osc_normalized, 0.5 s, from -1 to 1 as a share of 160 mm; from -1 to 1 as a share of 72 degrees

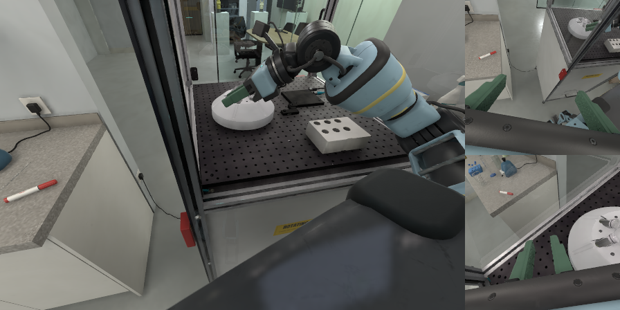R 491 -240 1228, 58 55 -60, 68 -74 -2, 26. L 196 310 1459, 61 -47 -63, -61 -79 -1, 110. Base. Head -29 42. Camera 111 -40 1430, 65 -35 -67, -48 -88 0

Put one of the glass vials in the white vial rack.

[0.254, -0.437, 0.002, -0.200, 0.302, -0.263, 0.53, 0.000, 0.000, 0.000, 0.000, 0.000, 0.000, -1.00, 0.000, 0.000, 0.000, 0.000, 0.000]
